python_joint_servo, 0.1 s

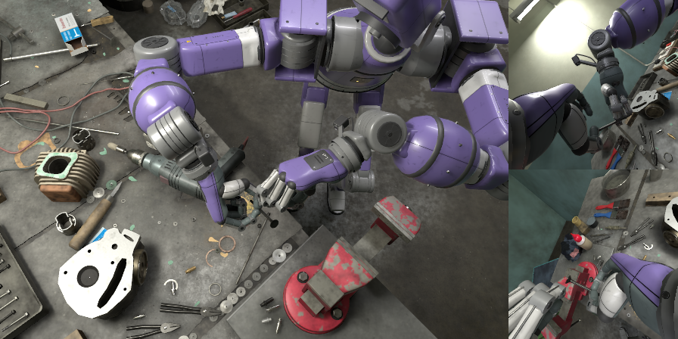R joints 124 77 -66 103 116 -78 86, 495 -245 276, -8 90 -44, 70 -26 -66, 0, tips 18 38 106, 19 52 108, 7 44 63, -10 43 56. L joints 128 9 -70 103 -134 54 -149, 510 -220 325, 54 -37 -75, -23 80 -56, 12, tips 17 -27 106, 18 -66 108, 6 -43 74, -10 -40 66. Torso joints 320. Camera 776 -248 1030, -44 -2 -90, -7 100 1
right.servo_j([2.171, 1.344, -1.145, 1.791, 2.028, -1.355, 1.493])
right.gripper.move(0.000)
right.move_thumb(0.018, 0.038, 0.106)
right.move_index(0.019, 0.052, 0.108)
right.move_middle(0.007, 0.044, 0.063)
right.move_ring(-0.010, 0.043, 0.056)
left.servo_j([2.242, 0.159, -1.224, 1.800, -2.335, 0.948, -2.595])
left.gripper.move(0.012)
left.move_thumb(0.017, -0.027, 0.106)
left.move_index(0.018, -0.066, 0.108)
left.move_middle(0.006, -0.043, 0.074)
left.move_ring(-0.010, -0.040, 0.066)
torso.move(0.320)

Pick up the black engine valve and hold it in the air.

right.servo_j([2.168, 1.344, -1.147, 1.792, 2.026, -1.353, 1.492])
right.move_thumb(0.019, 0.047, 0.101)
right.move_index(0.021, 0.043, 0.102)
right.move_middle(0.006, 0.045, 0.063)
left.servo_j([2.238, 0.160, -1.224, 1.802, -2.336, 0.948, -2.595])
left.gripper.move(0.013)
left.move_thumb(0.017, -0.027, 0.107)
left.move_index(0.017, -0.067, 0.108)
left.move_middle(0.006, -0.043, 0.075)
left.move_ring(-0.010, -0.040, 0.067)
